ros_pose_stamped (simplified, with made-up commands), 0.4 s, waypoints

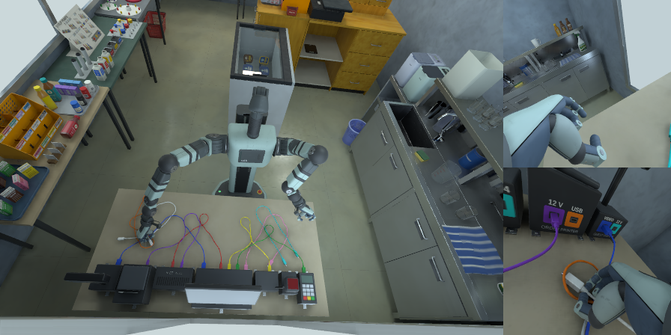R 514 -552 -1, 19 29 -94, 60 -79 -12, 0, tips 15 31 90, 16 45 91, 5 36 61, -8 34 54. L 456 312 134, 42 0 -91, 0 -100 0, 22, tips 14 -16 90, 14 -63 91, 6 -36 62, -8 -34 56. Base. Camera 897 -157 1336, -55 12 -83, 4 99 12
right_pose: {position: {x: 0.5142, y: -0.5518, z: -0.0013}, orientation: {x: -0.937, y: -0.302, z: -0.137, w: 0.110}}
right_gripper: {position: 0.0000}
right_thumb: {thumb_x: 0.0151, thumb_y: 0.0309, thumb_z: 0.0896}
right_index: {index_x: 0.0158, index_y: 0.0452, index_z: 0.0908}
right_middle: {middle_x: 0.0053, middle_y: 0.0364, middle_z: 0.0605}
right_ring: {ring_x: -0.0083, ring_y: 0.0342, ring_z: 0.0542}
left_pose: {position: {x: 0.4562, y: 0.3124, z: 0.1337}, orientation: {x: 0.976, y: 0.000, z: 0.217, w: 0.000}}
left_gripper: {position: 0.0218}
left_thumb: {thumb_x: 0.0136, thumb_y: -0.0156, thumb_z: 0.0903}
left_index: {index_x: 0.0135, index_y: -0.0635, index_z: 0.0914}
left_middle: {middle_x: 0.0056, middle_y: -0.0365, middle_z: 0.0621}
left_ring: {ring_x: -0.0082, ring_y: -0.0339, ring_z: 0.0558}
base: {forward: 0.0000, left: 0.0000, turn_left: 0.000}

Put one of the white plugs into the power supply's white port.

right_pose: {position: {x: 0.5079, y: -0.5575, z: 0.0047}, orientation: {x: -0.937, y: -0.303, z: -0.138, w: 0.109}}
right_thumb: {thumb_x: 0.0160, thumb_y: 0.0398, thumb_z: 0.0852}
right_index: {index_x: 0.0178, index_y: 0.0369, index_z: 0.0867}
right_middle: {middle_x: 0.0053, middle_y: 0.0365, middle_z: 0.0562}
right_ring: {ring_x: -0.0083, ring_y: 0.0342, ring_z: 0.0515}
left_pose: {position: {x: 0.4559, y: 0.3118, z: 0.1341}, orientation: {x: 0.976, y: 0.001, z: 0.216, w: 0.002}}
left_gripper: {position: 0.0225}
left_thumb: {thumb_x: 0.0137, thumb_y: -0.0155, thumb_z: 0.0902}
left_index: {index_x: 0.0136, index_y: -0.0635, index_z: 0.0914}
left_middle: {middle_x: 0.0056, middle_y: -0.0365, middle_z: 0.0622}
left_ring: {ring_x: -0.0082, ring_y: -0.0339, ring_z: 0.0559}
base: {forward: 0.0000, left: -0.0003, turn_left: 0.000}
